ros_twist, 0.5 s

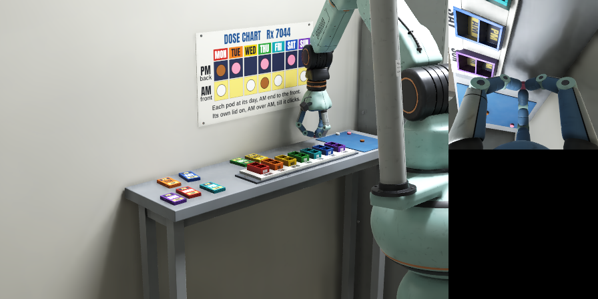R 495 -187 887, 1 -1 -100, 99 -17 1, 8, tips 0 -12 132, 10 6 132, -11 6 132. Base. Camera -861 1261 1416, 75 -60 -28, -63 -78 -2

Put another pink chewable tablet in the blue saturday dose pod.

twist: {linear: {x: -0.115, y: 0.094, z: 0.000}, angular: {x: 0.01, y: 0.00, z: 0.00}}
gripper: {position: 0.000}
thumb: {thumb_x: 0.000, thumb_y: 0.000, thumb_z: 0.000}
index: {index_x: 0.000, index_y: 0.000, index_z: 0.000}
middle: {middle_x: 0.000, middle_y: 0.000, middle_z: 0.000}
cmd_vel: {linear: {x: 0.000, y: 0.000}, angular: {z: 0.000}}
